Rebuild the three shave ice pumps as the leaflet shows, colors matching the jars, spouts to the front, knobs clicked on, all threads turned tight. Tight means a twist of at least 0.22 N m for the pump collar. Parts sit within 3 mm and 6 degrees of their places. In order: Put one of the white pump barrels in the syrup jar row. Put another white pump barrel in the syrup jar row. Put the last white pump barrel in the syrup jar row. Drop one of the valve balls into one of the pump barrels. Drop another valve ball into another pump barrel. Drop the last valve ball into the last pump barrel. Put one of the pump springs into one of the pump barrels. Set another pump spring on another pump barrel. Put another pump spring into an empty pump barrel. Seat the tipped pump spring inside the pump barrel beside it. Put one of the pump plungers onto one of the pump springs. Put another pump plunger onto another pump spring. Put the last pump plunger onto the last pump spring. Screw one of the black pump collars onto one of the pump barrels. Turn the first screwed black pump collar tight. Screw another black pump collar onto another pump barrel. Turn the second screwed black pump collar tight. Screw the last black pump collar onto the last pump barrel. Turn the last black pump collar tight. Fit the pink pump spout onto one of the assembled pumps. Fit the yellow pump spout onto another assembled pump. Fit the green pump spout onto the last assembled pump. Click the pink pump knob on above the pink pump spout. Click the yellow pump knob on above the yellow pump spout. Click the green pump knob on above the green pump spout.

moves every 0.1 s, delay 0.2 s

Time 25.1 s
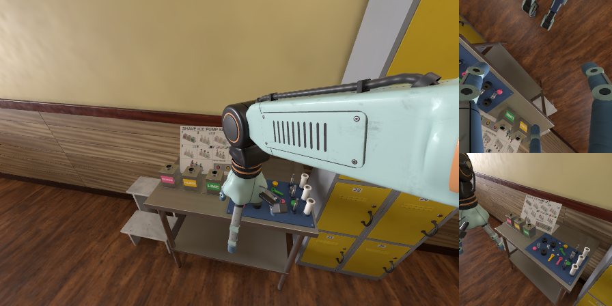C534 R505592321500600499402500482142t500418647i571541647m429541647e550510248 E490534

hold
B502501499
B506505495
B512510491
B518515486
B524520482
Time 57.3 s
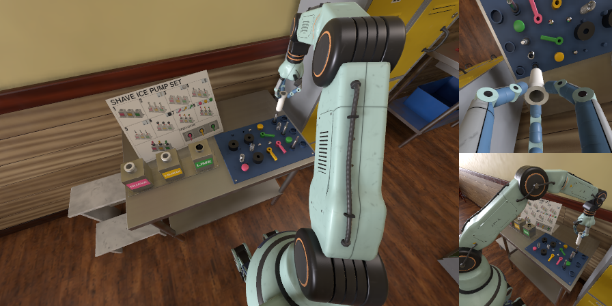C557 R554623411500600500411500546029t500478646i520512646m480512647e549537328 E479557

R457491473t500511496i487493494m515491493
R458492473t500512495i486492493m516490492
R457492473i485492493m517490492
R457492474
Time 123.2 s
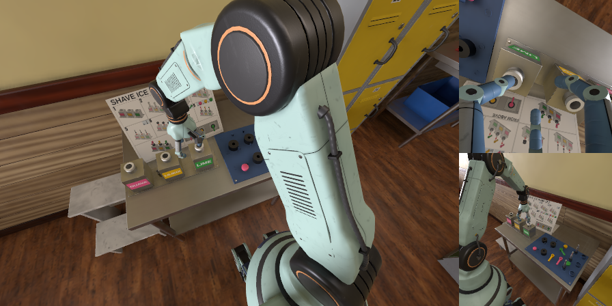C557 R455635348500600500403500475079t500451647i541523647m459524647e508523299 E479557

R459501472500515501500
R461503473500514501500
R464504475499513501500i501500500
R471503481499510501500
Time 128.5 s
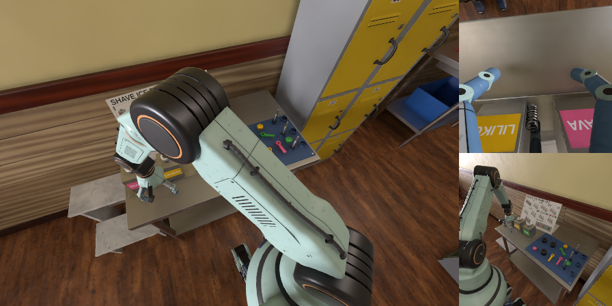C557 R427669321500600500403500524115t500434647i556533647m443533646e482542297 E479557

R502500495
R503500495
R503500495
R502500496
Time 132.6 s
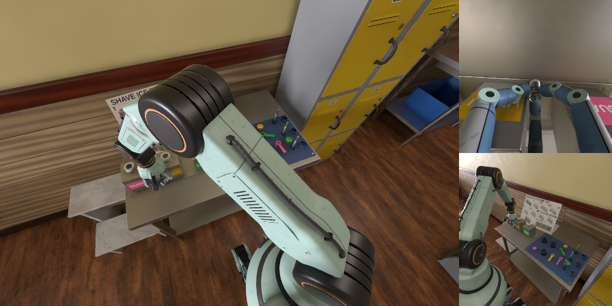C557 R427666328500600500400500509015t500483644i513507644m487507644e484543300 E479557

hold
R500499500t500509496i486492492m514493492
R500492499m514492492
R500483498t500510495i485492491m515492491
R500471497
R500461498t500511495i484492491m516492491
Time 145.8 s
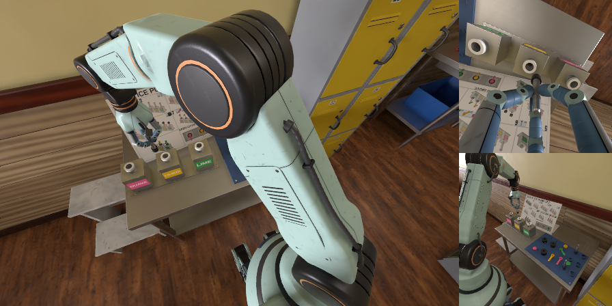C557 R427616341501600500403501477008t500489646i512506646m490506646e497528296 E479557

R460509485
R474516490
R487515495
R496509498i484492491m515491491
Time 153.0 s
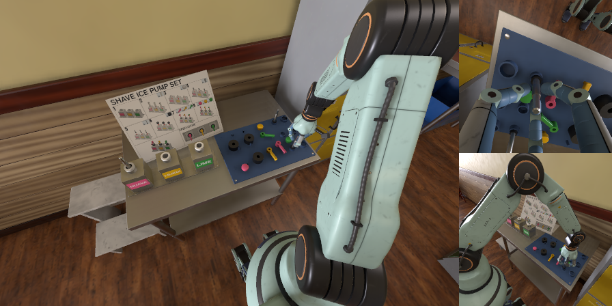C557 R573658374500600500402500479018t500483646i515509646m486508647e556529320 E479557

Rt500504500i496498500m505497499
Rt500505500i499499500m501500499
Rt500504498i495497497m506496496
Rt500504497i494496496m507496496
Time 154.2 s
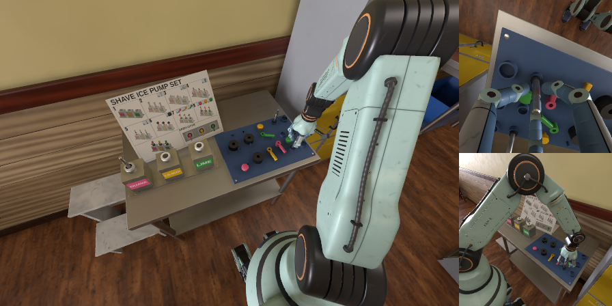C557 R573659374500600500402500479024t500480647i518510647m484510647e556529320 E479557

hold
R500498500
R500489500
R500480500
R500475500
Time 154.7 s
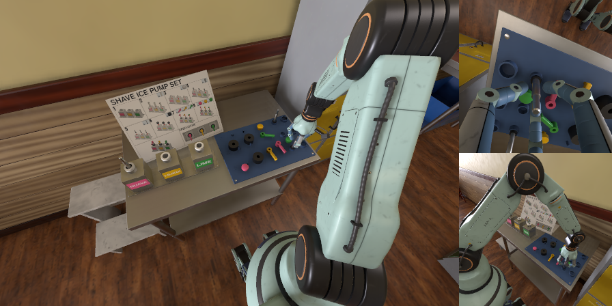C557 R573658374500600500402500479027t500478647i519511647m481511647e556529320 E479557

R500476500
R500485500
hold
hold
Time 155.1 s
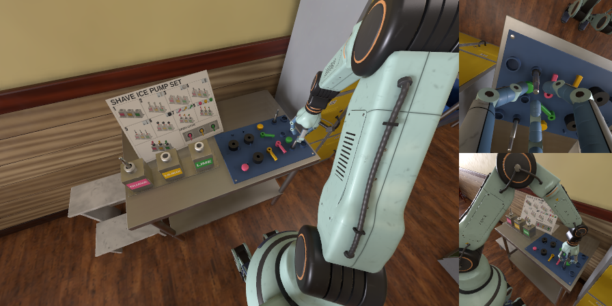C557 R573648375500600500402500479027t500478647i519511647m481511647e555524315 E479557

hold
R500509500
R500518500
R500522500
R500521500t500506500i495497500m505497500
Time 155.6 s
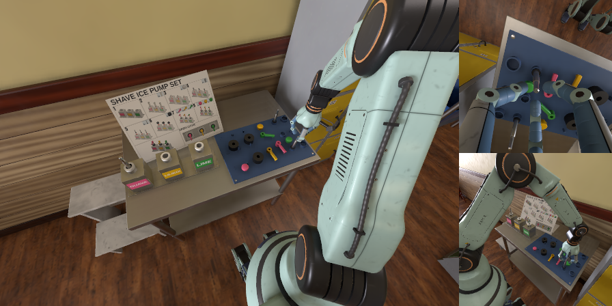C557 R573649375500600500402500479027t500478647i519511647m481511647e555525315 E479557

R500516500
R500509500t500506500i495497500m505497500
R500504500t500506499i495497499m506497499
R500502500t500506499i495497499m506497499
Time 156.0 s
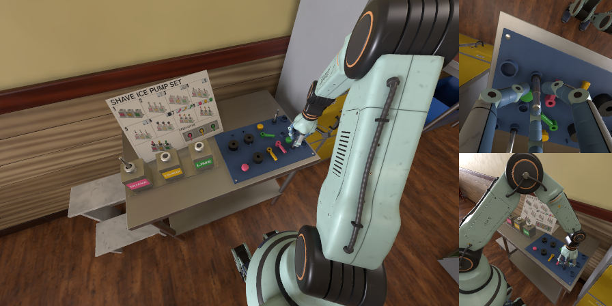C557 R573657374500600500402500479023t500481647i517510647m483510647e556529320 E479557

R500501500t500506500i495497500m505497500
Rt500502499i497498498m503498498
Rt500506496i491495494m509494494
Rt500511493i485492490m515491490
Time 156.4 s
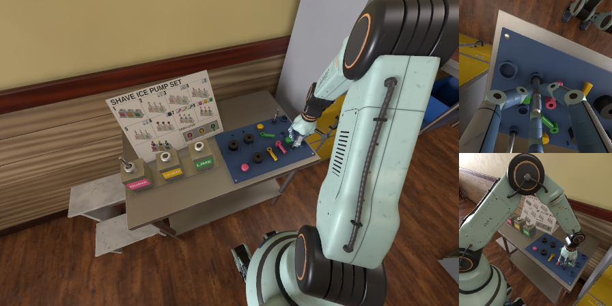C557 R573659375500600500402500479010t500488647i512507647m488507647e556529320 E479557

R500499500t500513493i484491490m516491490
R500490500t500512494
R497481499
R485474496
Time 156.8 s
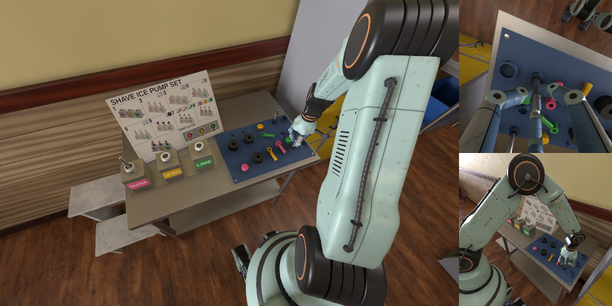C557 R573659374500600500402500479008t500489646i511506646m489506646e556529320 E479557

R470471493
R459474491
R452479490
R450483489
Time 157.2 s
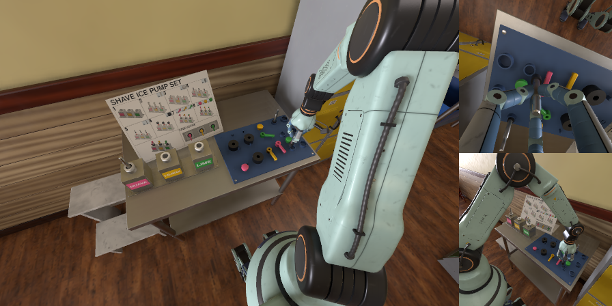C557 R566648373500600500402500479008t500489646i511506646m489506646e552523313 E479557

R449486489
R448487489
R448488489
R448488489
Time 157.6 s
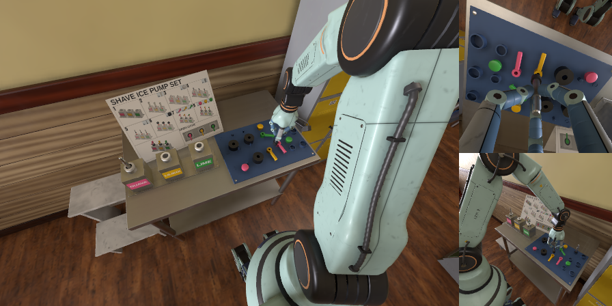C557 R545640368500600500402501479008t500489646i511506646m489506646e542517305 E479557

R449488489
R448487489
R448488489
R449488489
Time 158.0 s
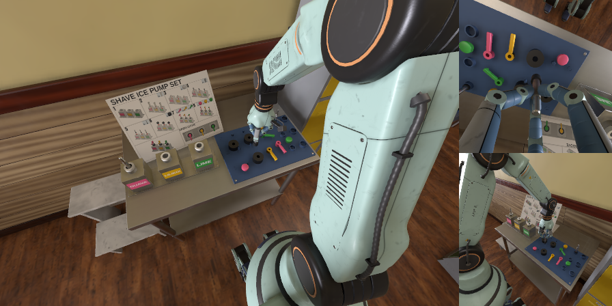C557 R522635363501600500402501479008t500489646i511506646m489506646e535514299 E479557

R449488489
R448488489
R448488489
R448488489
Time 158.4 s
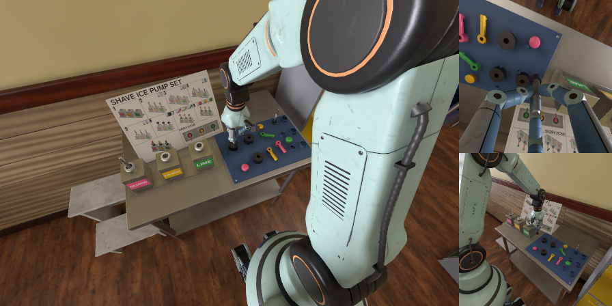C557 R499629358501600500402501479008t500489646i511506646m489506646e529513295 E479557

R449488489
R448488489
R448488489
R448489489
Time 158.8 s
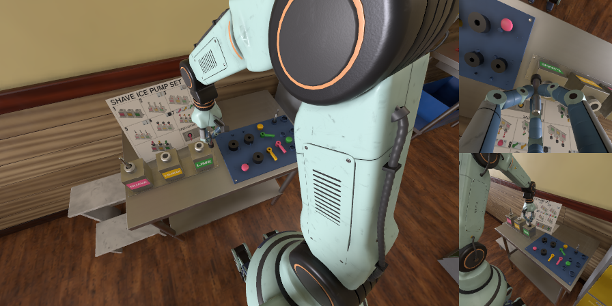C557 R476624353501600500402501479008t500489646i511506646m489506646e522515294 E479557

R448490489
R448493489
R451496490
R461503492
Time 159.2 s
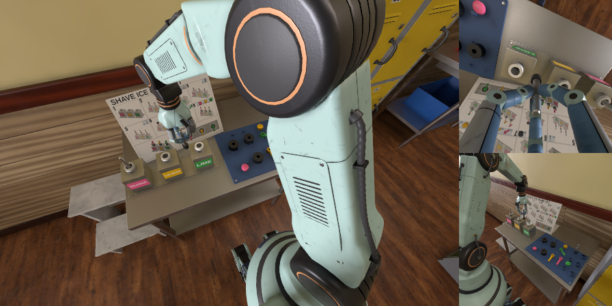C557 R453619347501600500402501479008t500489646i511506646m489506646e512519295 E479557

R473510494
R486510497
R496506499
hold
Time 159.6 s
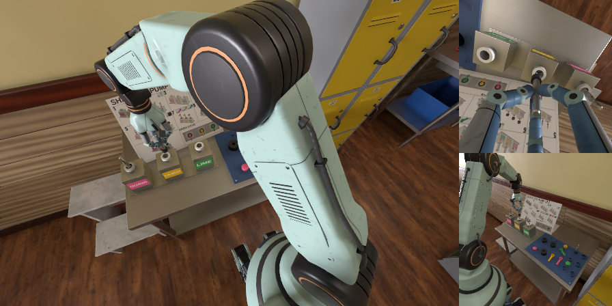C557 R436620344501600500402501479008t500489646i511506646m489506646e502525296 E479557

R501500501500500501500
hold
R500500500
R500501500i484492491m516492490
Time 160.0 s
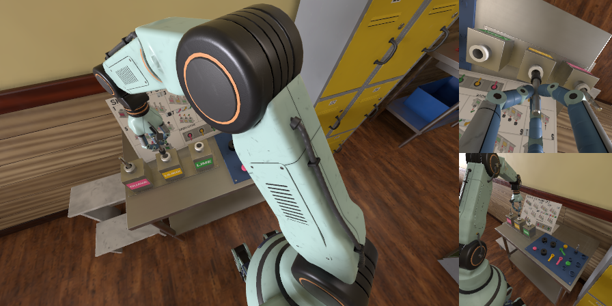C557 R435622343500600500402500479008t500489646i511506646m489506646e501526297 E479557

R501509500
R501516500
R501516500
R500513500
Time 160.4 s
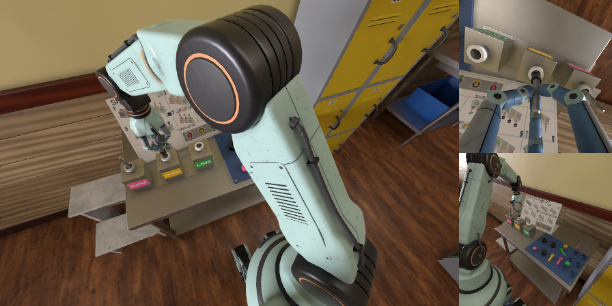C557 R435624343500600500402500479008t500489646i511506646m490506646e500526297 E479557

R500513500
R500514500
R500513500
R500511500t500508496i488494493m512494493
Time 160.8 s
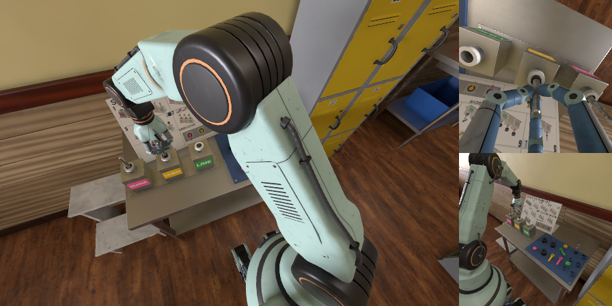C557 R435630344500600500402500479008t500489646i511506646m490506646e499528298 E479557

R500507500t500503499i496498498m504498498
R500503500t500499500i501501500m499501500
R500501500t500497500i503502500m497502500
Rt500495500i504502500m496502500
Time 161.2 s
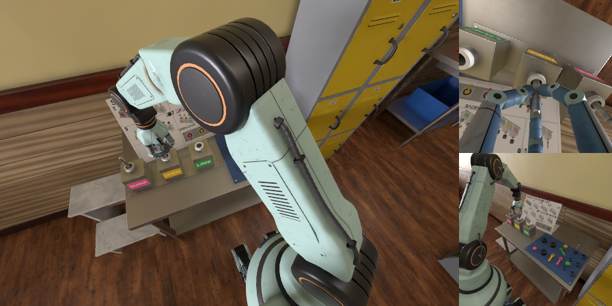C557 R435635344500600500402500479009t500488646i512507646m489507646e498530299 E479557

Rt500491500i507504500m493504500
Rt500493500i505503500m494503500
Ri503502500m496502500
R500498500
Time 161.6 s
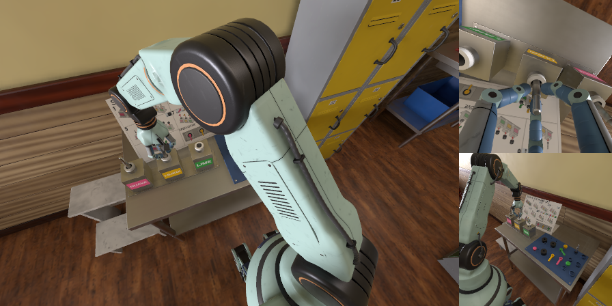C557 R435635344500600500402500479022t500481646i517510646m484510646e498530299 E479557

R500489500
R500478500
R502466501
R506456503
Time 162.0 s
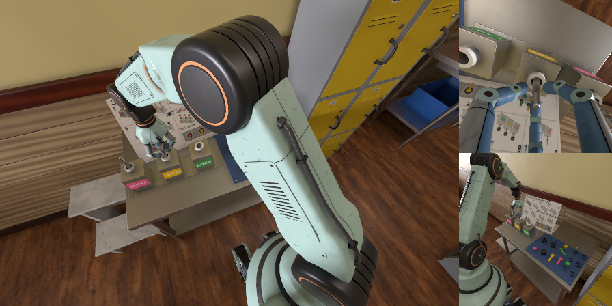C557 R435631343500600500402500479027t500479646i519511646m481511646e498529299 E479557

R514454507
R522461513
R533480520
R541499524
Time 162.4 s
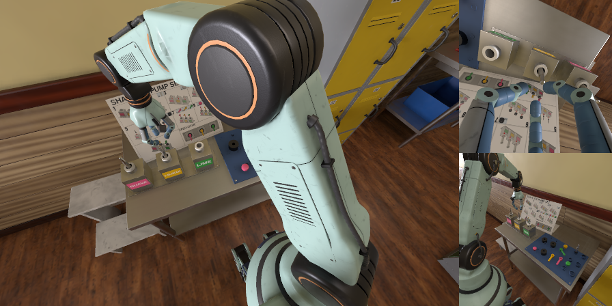C557 R439613346499600500402499479027t500479646i519511646m481511646e504523296 E479557

R544509526
R544511526
R544512526
R544512526
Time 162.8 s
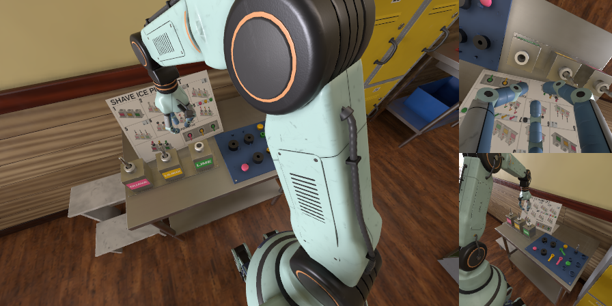C557 R457612357499600500402499479027t500479646i519511646m481511646e513519297 E479557

R544512526
R544512526
R544513526
R544513526
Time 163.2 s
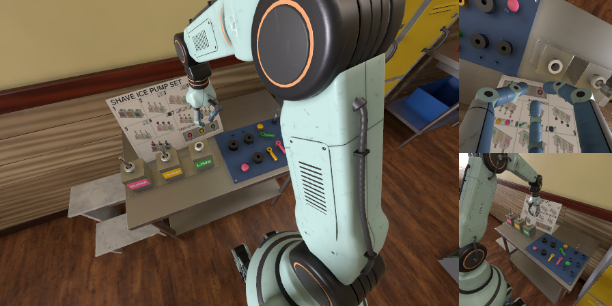C557 R476618368499600499402499479027t500479646i519511646m481511646e519519301 E479557

R543512526
R544512526
R544512526
R544512526
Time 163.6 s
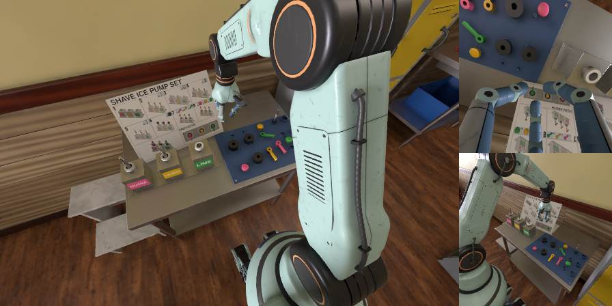C557 R493623378499600499402499479027t500479646i519511646m481511646e525521307 E479557

R544512526
R544512526501500499500
R544512525
R544512525
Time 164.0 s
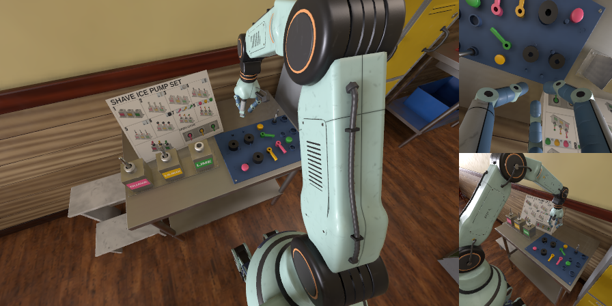C557 R515629392499600499402499479027t500479646i519511646m481511646e531525315 E479557

R544512526
R544512526
R544513526
R543514526
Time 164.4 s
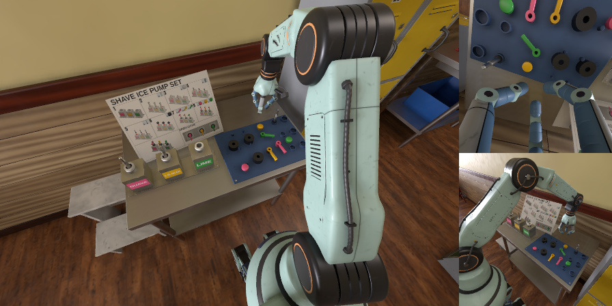C557 R535634403499600500402499479027t500479646i519511646m481511646e538532323 E479557

R540517524
R534521520
R521522513
R509519506
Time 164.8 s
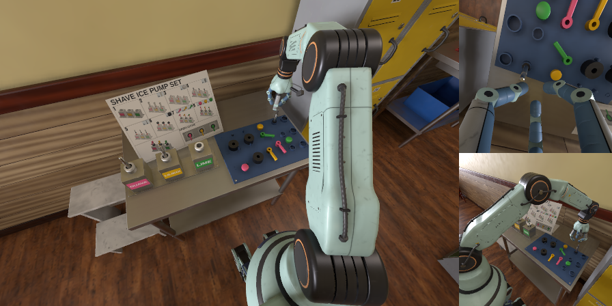C557 R551640413499600500402499479027t500479646i519511646m481511646e547543333 E479557

R502511501
hold
hold
hold
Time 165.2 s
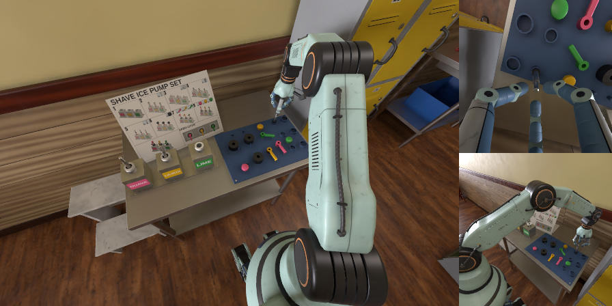C557 R557648416500600500402500479027t500479646i519511646m481511646e550550337 E479557

R500509500
R500518500
R500522500
R499521500t500504500i496498500m504498500
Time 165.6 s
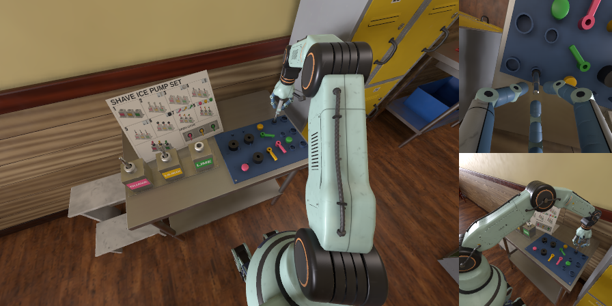C557 R557650416500600500402500479027t500479646i519511646m481511646e550550337 E479557

R499515500
R500509500t500504500m504498500
R500504500t500504500i496498500m504497500
R500502500t500504500i496498500m504497500
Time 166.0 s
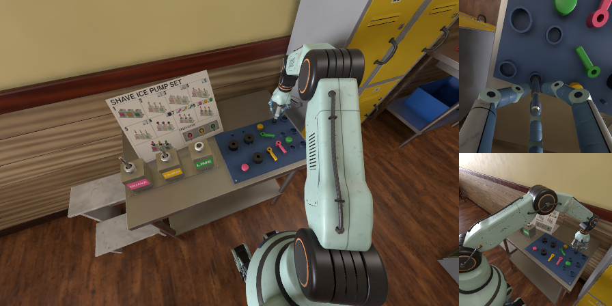C557 R557658416500600500402500479020t500482646i516509646m484509646e550554339 E479557

Rt500504500i496498500m504497500
Rt500504500i496497500m504498500
Rt500504500i496497500m501500500
Rt500502499i496498498m504498498
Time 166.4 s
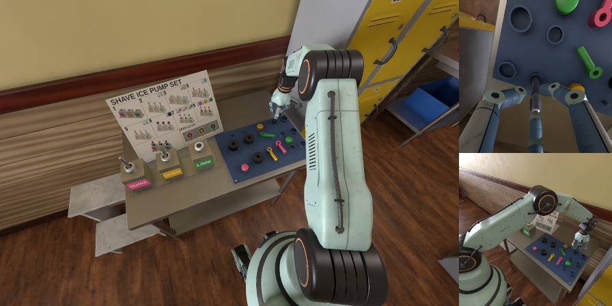C557 R557659416500600500402500479012t500486646i512507647m488507647e550555339 E479557

R500499500t500507496i490494494m510494494
R500492500t500510494i486492491m515491491
R498483499t500508495i490494493m512493493
R490475493t500508496i490494494
